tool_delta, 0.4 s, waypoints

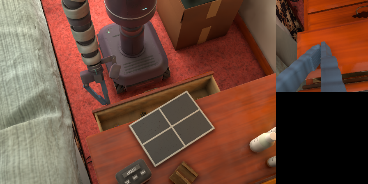R -147 1279 472, 21 77 -60, 95 -2 32, 0. Camera 1364, 0 92 38, 100 0 0

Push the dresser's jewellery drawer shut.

R420509548500484499501
